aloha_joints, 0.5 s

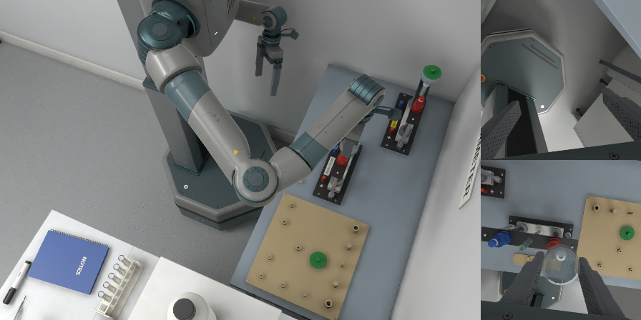R joints 75 35 -75 106 80 -99 68, 586 -166 1101, 0 0 -100, 0 -100 0, 53. L joints -34 5 -8 138 -158 98 -121, 200 116 837, 3 -39 -92, 71 -64 29, 128. Torso joints 884. Base. Camera 635 -850 2309, -24 38 -89, 91 41 -6
[-0.589, 0.084, -0.142, 2.412, -2.763, 1.705, -2.114, 1.00, 1.312, 0.615, -1.309, 1.843, 1.392, -1.734, 1.183, 0.41, 0.884, 0.000, 0.000, 0.000]

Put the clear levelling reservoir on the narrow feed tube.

[-0.589, 0.083, -0.143, 2.414, -2.764, 1.706, -2.113, 1.00, 1.375, 0.466, -1.382, 1.811, 1.422, -1.707, 1.315, 0.33, 0.883, 0.000, 0.000, 0.000]
